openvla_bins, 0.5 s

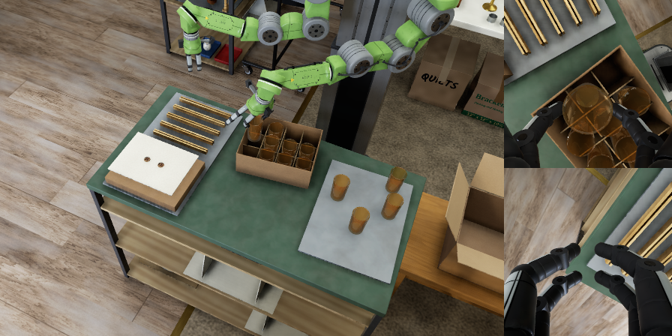R -239 -420 1992, -3 61 79, 20 78 -59, 15, tips 19 -15 146, 18 15 147, -18 15 146, -18 -15 147. L 4 -186 1767, -22 34 91, 82 -44 37, 126, tips 18 98 131, 18 -104 128, -18 -34 148, -18 34 148. Base. Camera 1482, 3 -61 -79

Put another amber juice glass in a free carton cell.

128 128 128 128 128 128 29 128 128 128 128 128 128 128 128 128 128 128 128 127 158 168 128 128 128 255 128 128 128 128 128 128 128 128 128 128 128 128 128 128 128
